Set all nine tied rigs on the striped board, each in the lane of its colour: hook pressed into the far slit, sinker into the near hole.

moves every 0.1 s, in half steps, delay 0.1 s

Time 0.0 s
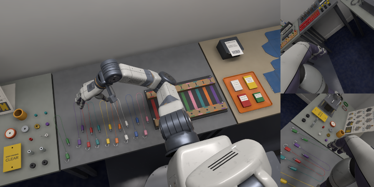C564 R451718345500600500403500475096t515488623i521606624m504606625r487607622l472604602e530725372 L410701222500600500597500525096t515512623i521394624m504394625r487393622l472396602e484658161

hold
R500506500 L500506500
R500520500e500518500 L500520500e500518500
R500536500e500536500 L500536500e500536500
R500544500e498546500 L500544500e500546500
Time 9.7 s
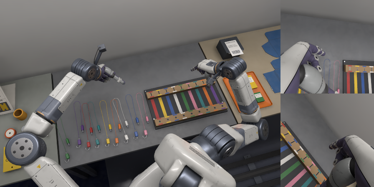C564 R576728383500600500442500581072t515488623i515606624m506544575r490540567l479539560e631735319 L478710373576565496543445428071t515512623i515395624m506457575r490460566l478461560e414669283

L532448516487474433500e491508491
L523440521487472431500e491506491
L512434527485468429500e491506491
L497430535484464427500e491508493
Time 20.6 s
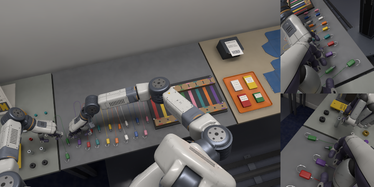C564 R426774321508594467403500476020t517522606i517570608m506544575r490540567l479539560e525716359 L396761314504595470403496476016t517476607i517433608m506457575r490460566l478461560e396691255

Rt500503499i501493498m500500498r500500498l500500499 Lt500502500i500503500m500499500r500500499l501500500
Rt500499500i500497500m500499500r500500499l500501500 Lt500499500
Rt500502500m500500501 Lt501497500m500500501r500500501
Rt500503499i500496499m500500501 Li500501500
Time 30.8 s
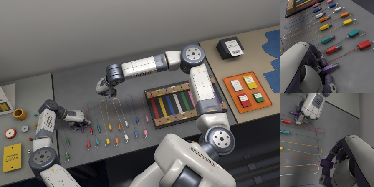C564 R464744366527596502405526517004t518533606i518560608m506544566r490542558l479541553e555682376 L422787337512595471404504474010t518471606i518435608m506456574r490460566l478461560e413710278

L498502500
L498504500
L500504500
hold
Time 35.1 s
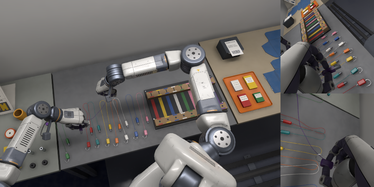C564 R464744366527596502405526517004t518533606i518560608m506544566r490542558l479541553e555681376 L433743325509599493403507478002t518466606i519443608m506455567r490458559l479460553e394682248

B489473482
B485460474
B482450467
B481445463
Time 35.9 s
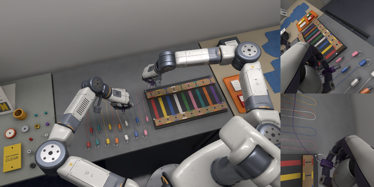C564 R523744386526596497409526533004t518533606i518560608m506544566r490542558l479541553e610681380 L486743350507599491400507495002t518466606i519443608m506455567r490458559l479460553e430682278

B496480487
hold
hold
hold
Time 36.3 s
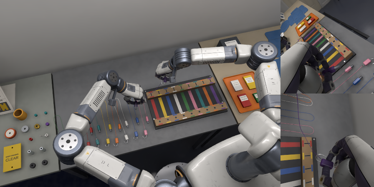C564 R535744389526596497410525536004t518533606i518560608m506544566r490542558l479541553e626682381 L497743354506599491400506498002t518466606i519443608m506455567r490458559l479460553e442682287

hold
hold
hold
hold
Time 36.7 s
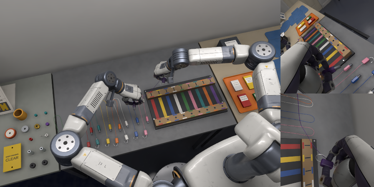C564 R534744389526596497410526536004t518533606i518560608m506544566r490542558l479541553e625681380 L495743354507599491400507498002t518466606i519443608m506455567r490458559l479460553e441682286

hold
hold
hold
hold
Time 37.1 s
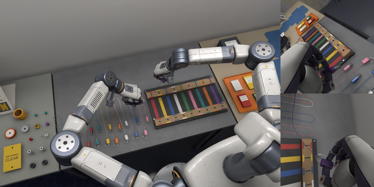C564 R534744389527596497410526536004t518533606i518560608m506544566r490542558l479541553e625681380 L495743354507599491400507498002t518466606i519443608m506455567r490458559l479460553e441682287

hold
hold
hold
hold
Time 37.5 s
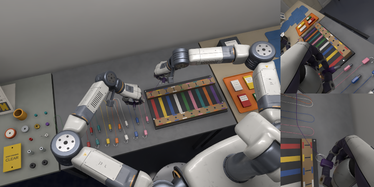C564 R534744389527596497410526536004t518533606i518560608m506544566r490542558l479541553e625681380 L495743354507599491400507498002t518466606i519443608m506455567r490458559l479460553e441682287

hold
R510500503502502498500 L512500496504500499500
R523500505505504495500 L527500492508500499500
R543500508511508492500 L550500485514500500500
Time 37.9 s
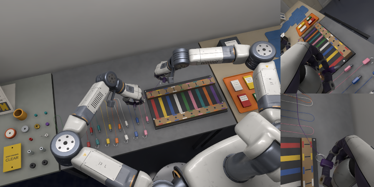C564 R535744389528596497411527537004t518533606i518560608m506544566r490542558l479541553e626681380 L497743354507599493400507498002t518466606i519443608m506455567r490458559l479460553e441682286

R562500512517512490500 L570500481518500502500
R578500514522516485500 L590502476526502501500e497492492
R589500516524518483500 L603502472530502500500e497490494
R589500518526518480500t500501500i501495497r500500501 L609504469532500498500t501497498e505486505
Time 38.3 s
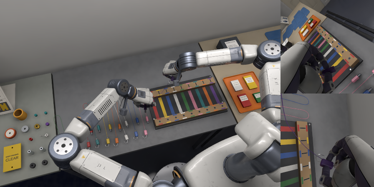C564 R548744392535593506417528548004t518533606i518560608m506544566r490542558l479541553e633679380 L511743350506600507400506500002t518466606i519443608m506455567r490458559l479460553e440682284

R589504518526518480500t500502500m500500499r500501500e543490490 L609504469530500498500t501496498
R585504519526518480500t500503499i501494497m500500498r500501499l500501499e537490491 L609502471530502500500i500504498m500500499r500500499l500499499
R581506517524518483500t500504498r500501498e529488492 L607500474532502500500t500495497i500505497m500500498r500499498e530464546
R573510515522516483500i501495498m500501498r500501498l500501498 L599504473530502498500m500500497l500499498e533470550
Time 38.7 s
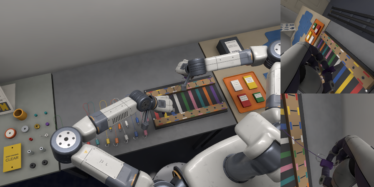C564 R566744396548586517427528563004t518532607i518559607m506544565r490542558l478541553e641676378 L533744345506596528400506502001t518466606i518443608m506455566r490458558l479459553e442676288

R564512514520516483500t501503499i501496498 L591504474526502499500t500494497i501506497r500499498e533506552
R560514514522516483500t500502499i500497498m500500501l501500500 L590504480524502499500e529560553
R562518514524516483500r500499501l501499501 L594508494528500498500t500496498i501504498m500500499
R567520515524516483500m500499502r500499502l501499502 L598508509532500498500t500495498i501505497
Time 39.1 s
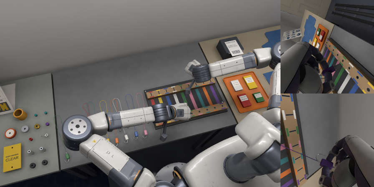C564 R581747399560577523438525575005t518532607i518559608m506545564r490543557l478542552e645676376 L553745341507589545400506505001t518465606i518443608m506455564r490457556l478458551e449678299

R569518515524518481500 L604508525534500498500
R569520515526518480500 L605508534532500498500t500494497i501506497
R564518514526518480500m500500501r500500501 L602512541532500500500
R560520512526518480500e490516503 L599512545532500500500t500493497i501507497
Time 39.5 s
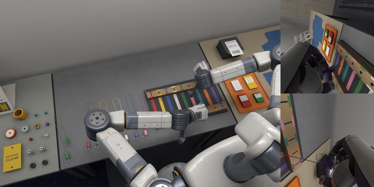C564 R595750402572564527451518585004t518532607i518559607m506544566r490542559l479541553e647679376 L573746346509577563400506506001t518465606i518443608m506455563r490457556l478458551e461698312

R554522513526518480500e485516506 L599514547534500499500
R544524512526518482500e479520509 L599514547532500500500
R536528509524518483500 L599516545533502502500
R529534506520516485500 L597520546533502502500e595564514
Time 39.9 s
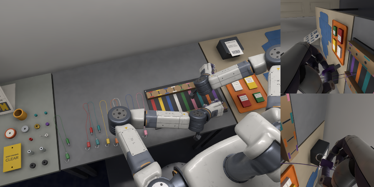C564 R605754405582550528464508593004t518532607i518559607m506544566r490542559l479541553e645682377 L594748356509562578400505508001t518465606i518443609m506455563r490457556l478458551e481712321

R523540505517512488500 L591524544534502499500e589592488
R517542506513508490500 L580528540532500500500e582610465
R510540503507506493500 L565530534528500500500e570604452
R506534501504502497500 L546528526522502501500e554582452
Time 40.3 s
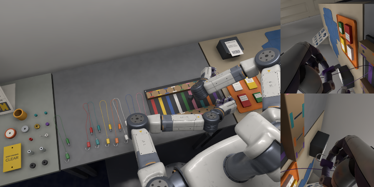C564 R610761406588540526472500596004t518532607i518559607m506544566r490542559l479541553e640690378 L612751365509544589400504509001t518465606i518443609m506455563r490457556l478458551e499729320

R502528500 L529522520516502502500e537556463
R500520500 L516516512510500503500e521532477
L507508505506500501500t500496498i501505497e511514489
Lt500497499i501504498m500500501
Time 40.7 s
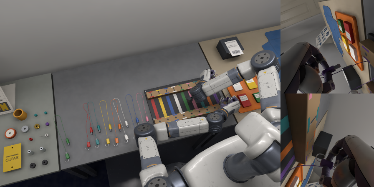C564 R611767406588539526473499596004t518532607i518559607m506544566r490542559l479541553e637693378 L618754368510535593400502509001t518465606i518443609m506455563r490457556l478458551e508741313

Lm500500502r500501501l500501501
Lm500500503r500501502l501501502
Lr500501502
hold
Ri500497499
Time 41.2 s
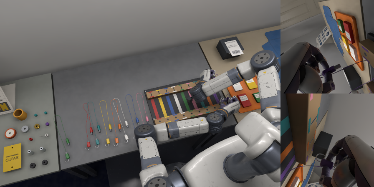C564 R610767406588539526472499596004t518532607i518559607m506544566r490542559l479541553e637694378 L618755368510534594400502510001t518466607i519443609m506455566r490458558l479459553e508741312

L500504502
R500502502 L500510502e503512492
R502506502500502500500 L502522502500500502500e508522481
R502510502 L504534501501500504500e512532470
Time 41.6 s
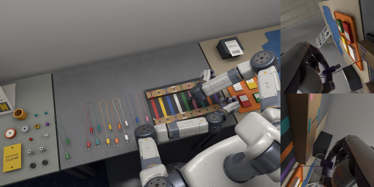C564 R610767406588539526473499596004t518532607i518560608m506544566r490542559l479541553e637694378 L618756368510534594400502510001t518466607i519443609m506455566r490458558l479459553e508742312

R500510500498502500500 L504544501501500506500e515536464
R500512500 L504548501501502506500e516534466
R500512500 L504546501
R500512500 L502540502499500504500
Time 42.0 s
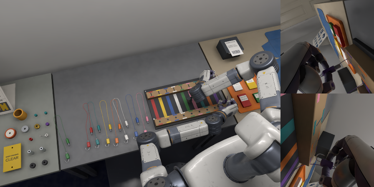C564 R611769406589539524474500596004t518532607i518560608m506544566r490542559l479541553e637695378 L619765369509534594401498510001t518466607i519443609m506455566r490458559l479459553e511749305

R498508500 L500530502
R498508500 L500520500
R500506500500502500500 L502514498
R500504500 L500510500
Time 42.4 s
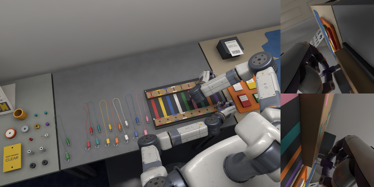C564 R611771406589539524474500597004t518532607i518560608m506544566r490542559l479541553e636696378 L619770369508535593401496510001t518466607i519443609m506455566r490458559l479459553e513751303

L500506500
Li500504497m500501501r500500501l500500501
Lt501496498i501505497
Lt501495498m500500499r500500499l500500499
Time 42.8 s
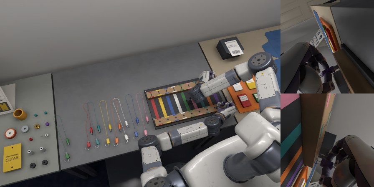C564 R610771406589539523475500597004t518532607i518560608m506544566r490542559l479541553e636697378 L619771369508535593401497510001t517466606i518443609m506456566r490458559l479459553e513751302

Li501506497m500499498r499499498l500499498
Lt501494497i501506496m500499498
Rt501503498m500500501l500500501 Lt501491496i501509495
Rt501507496i501493497 Lt502483491i503516490l500500501
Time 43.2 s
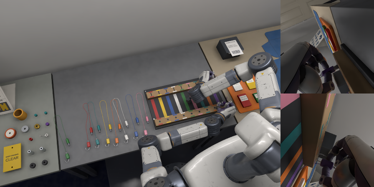C564 R611771406589539523475500597004t518532607i518560608m506544566r490542559l479541553e636697378 L619771369508535593401497510001t517466606i518443608m506455565r490457557l478459552e513751302

Rt501511494i502489494m500500499r500500499l500500499 L500502502t504475484i506523482
Rt501512495i502488494m500501497r500500498 Lt504474482i506524480m500500499r500500499l501500500
R500502500m500500497r500501497l500501498 Lt504473481i506525479l500500499
Rt501512494m500501498l500501498 Lm500500499
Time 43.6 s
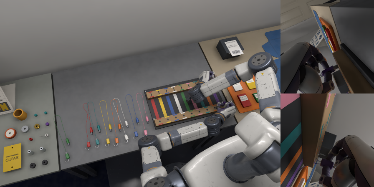C564 R611771406589539523475500597004t518533606i518559608m506545565r490542558l478541553e636697378 L619771369508535593401496510001t517465606i518443609m506455564r489457557l478459552e513751302

L500502500
Ri503488493m500500499
hold
R502504502t502515492i503485491
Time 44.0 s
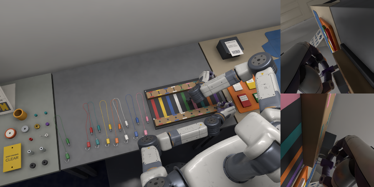C564 R610771406589539523475500597004t518534606i520559608m506545563r490543556l478542551e636697378 L619771369508535593401496510000t517464607i518443609m506455563r490457557l478459552e513751302

R502506502m500500499r499500499 L500504502
R502508500t502512494i501487493
R500510500t502513493i503487492 L500508500
R500514502t502516492i502484490 L500510500
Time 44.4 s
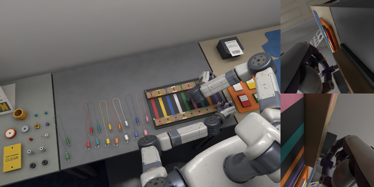C564 R611772406589539523475500597003t519534606i523560609m506545562r490543556l478542551e636697378 L619771369508535593401496510000t517464607i518443609m506455563r490457557l478459552e513751302

R500518498t502518490i498480485 L500514500
R500518498t504520488i499478483 L500516500500500500500
R502518502t505522486i504477483 L500516500
R502522502t506525484i506476483 L500518500
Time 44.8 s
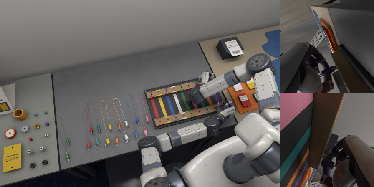C564 R611774406589539523475500597003t517534606i518559608m506545562r490543556l478542551e635699378 L619772369509534594401497510000t517464606i518443609m506455563r490457557l478459552e513752302

R503524504 L500520502
R502524502t505525484 L498522502
R502524502 L498524502
R504524499 L498526502
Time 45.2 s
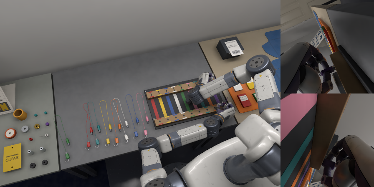C564 R611775406589539524475498597002t515535605i518559608m506545562r490543556l478542551e635700378 L618773368509533594401497511000t515464606i518442609m506455563r490457557l478459552e513752301

R504524499496498499500 L499526504
L499522504
R504522497 L499522504
hold
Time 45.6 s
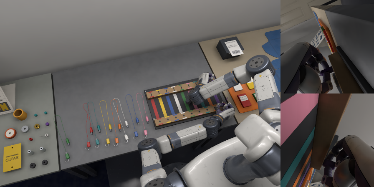C564 R611775406589539524475498597002t514535605i518559608m506545562r490543556l478542551e635700378 L618774368509533594401497511000t514464606i518442609m506455563r490457557l478459552e513753300

hold
hold
R504520497t503514492i503485491 Lt504485491i504516489
R504516497t500501499i500498499 L499516504t500498499i500502499
R504510499t500498500i500501500 L499512504t500502500i500498500
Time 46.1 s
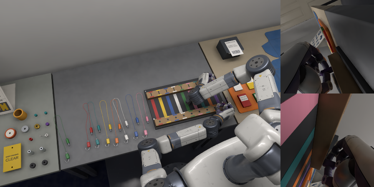C564 R611775406589539524475498597002t514535605i518560608m506545562r490543556l478542551e635700378 L618774368509533594401497511000t514464606i518442609m506455563r490457557l478459552e513753300

R506504499t500495502i499503500e496492503 L499506504t501504500i500496500
R504498499t501492502i499505500m500499502r500499502l500499501 L501496504t501508501i499492499m500501502r500501502l500500501
R500492498t502494501i499505500m500499506r500499504l501498503 L500490500t502508502i499493499m500501506r500500503
R492484497t503498500i500504500l501497504 L501482490t502503501i499496499r500500504l501502505
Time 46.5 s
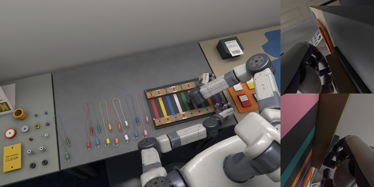C564 R611775406589540524474500597011t514529607i517565608m506544563r490542557l478541552e635699378 L618775369508535593401496510009t515470606i518436609m506456565r490458558l477459552e513754300

R483478496m500500506r500499506l501499505 L497478480i500500499m500500506r500501503l501501503e494504489
R477472495498498500500i500499500m500500506 L491468475498500500500t501498499m500500505r500500502e492508483
R477466493494496503500t501500500m500500505r500499505l500500502 L482458474494500499500t501499499i500502500m500500504r500502504l500500502
R479464493491492505500m500500503r500500502l500500502 L466454472490498499500i500501500
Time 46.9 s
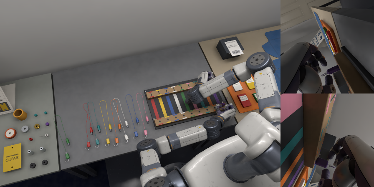C564 R608770405588540524473501596012t517528606i517567608m506543572r490541563l479539557e634697379 L617770365509535593401497510010t517471607i517434608m506457572r490458562l478460555e512754299

R481462494487488508500r500500502 L444456473486496500500r500501503
R475466493483486510500m500500501l501500502 L421464470480496501500m500500501r500500502l501500502
R466470490480484513500 L403472468478496499500
R456478488478484515500 L393478466476496499500
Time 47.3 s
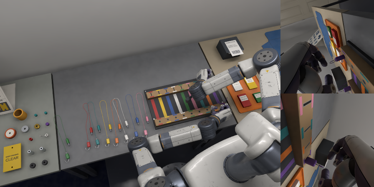C564 R603763404584548527465508593012t517528606i517566608m506543574r490540566l479539559e638691379 L605762358507546589400498509009t517471606i517435608m507457574r490460566l478460558e501751300

R448480487478482515500 L391480466476496499500l500501501
R440482486480482515500e494476503 L391482466476494499500
R438482486480482513500 L389482466476494499500
R435482484478482513500 L389482466476494499500l501500500
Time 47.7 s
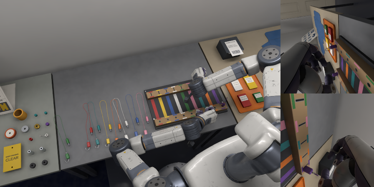C564 R592760401575560529453518586012t517528606i517566608m506543574r490540566l479539560e639686379 L583758351505559580400500506010t517471606i517435608m507457574r490460566l478461559e482746297

R433482483478482513500 L391482468476496499500
R431480483480482515500 L393482468476496499500
R429478483480482515500e482486502 L393482468476496499500
R427478483478482515500e480482503 L393482468476494499500
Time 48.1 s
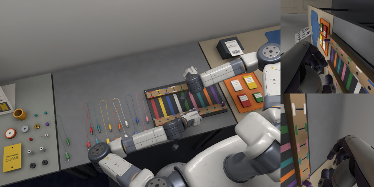C564 R578756397565570528440525576012t517528606i517566608m506543574r490540566l479539560e637683379 L561755344503572570400502503010t517471606i517435608m507457574r490460566l479461559e461735289

R425478484478482513500 L393484470476494499500
R421478482478482513500 L393486472474496501500
R419478481480484515500 L396488475474496499500
R417478481480484515500 L397492481476496499500
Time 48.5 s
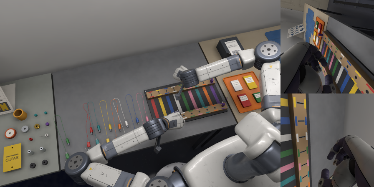C564 R562752394555580524429530564012t517528606i517566608m506543574r490540566l479539560e632680380 L540752337502582557400502500010t517471606i517435608m507457574r490460566l479461559e444719276

R415478481478482515500e464496503 L395498488476494499500
R412478477478482515500e462498503 L396504492476496499500
R414482473480482515500e458500502 L399508497476496499500
R418492462480482513500 L401510499476496499500
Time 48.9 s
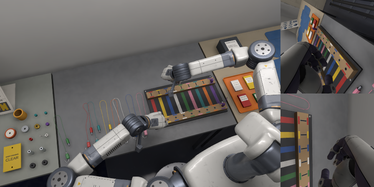C564 R544748389544588517419531550012t517528606i517566608m506543574r490540566l479539560e624680380 L519752334501590543400502497010t517471606i517435608m507457574r490460566l479461559e436706261

R421500452478482513500 L403510499474496499500
R426508441478482515500 L405508498476496499500
R429516433478482515500 L407508498476496499500
R430522427480482515500e455530496 L409508498476496499500
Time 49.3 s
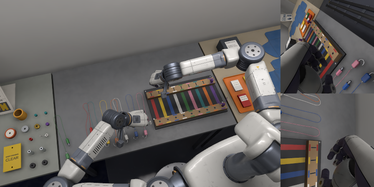C564 R528748378534594509411529534012t517528606i517566608m506543574r490540566l479539560e615683381 L499754333500596527400502493010t517471606i517435608m507457574r490460566l479461559e434701252

R427522425480482515500e453528494 L411510500476496501500
R427522425480482515500e453530492 L413510499476494501500
R426522425478482515500 L415510499476494499500
R425522423478482515500 L417508501476496499500e500496518
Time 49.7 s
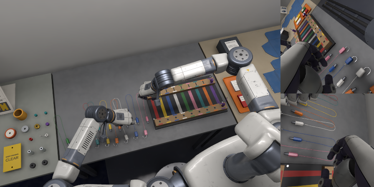C564 R513753363524597499405524519012t517528606i517566608m506543574r490540566l479539560e606689379 L481756332500599510401501490010t517471606i517435608m507457574r490460566l479461559e434700251

R423522421478482513500 L421508500476496501500e501496522
R423524423480484513500 L425508500476496501500e501498526
R423524423478484515500 L427508500476496501500e502502532
R425524421478482515500 L428508502476496499500e503500536
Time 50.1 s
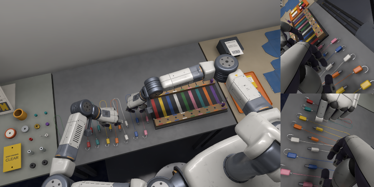C564 R497757347516598486402517504012t517528606i517566608m506543574r490540566l479539560e594697376 L465758331501600494401500487010t517471606i517435608m507457574r490460566l479461559e434699255

R427526423478482515500 L432508501476496499500
R434534430480484515500 L434508501476496501500
R443542437481484513500 L437508500478496501500e506496544
R457546449485486512500 L444506501482498500500
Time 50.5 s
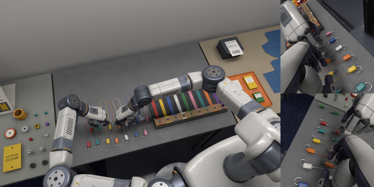C564 R483763331509596473401507490012t517528606i517566608m506543574r490540566l479539560e583708369 L451759331502597477401498484010t517471606i517435608m507457574r490460566l479461559e435700262

R471544465489490510500 L454504500486498500500
R485530482493496505500 L474504499
R495512493
hold
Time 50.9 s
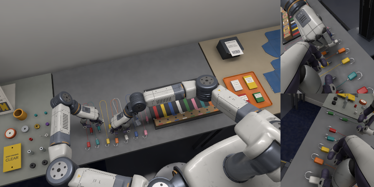C564 R477770325507594467401501484012t517528606i517566608m506543574r490540566l479539560e578717362 L444760331503595469401497483010t517471606i517435608m507457574r490460566l479461559e436699268

hold
hold
R498508498 L492500499
R495516495498498500500 L486502500498500500500
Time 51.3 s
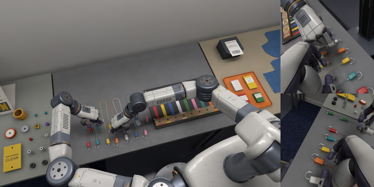C564 R477771325506594467401501484012t517528606i517566608m506543574r490540566l479539560e578717362 L444760331502595469401497483010t517471606i517435608m507457574r490460566l479461559e436699268

R495514493
L496500501
hold
hold
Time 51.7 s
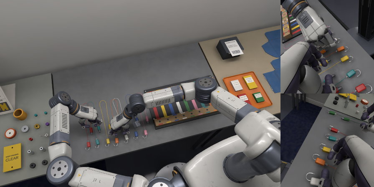C564 R476773324507594466401501483012t517528606i517566608m506543574r490540566l479539560e577719361 L442760331502595469401497483010t517471606i517435608m507457574r490460566l479461559e436700269

hold
R500502500500504500500
R496506499500510500500
R494512497500518500500
R491518493502524498500
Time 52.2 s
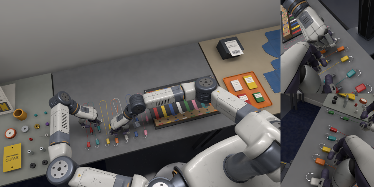C564 R476773324506594466401501486012t517528606i517566608m506543574r490540566l479539560e577719361 L442760331502595469401497483010t517471606i517435608m507457574r490460566l479461559e436700269

R489522491501532496500
R485526492501536496500e496520486
R485526492500538498500e498530482
R487528492500536498500
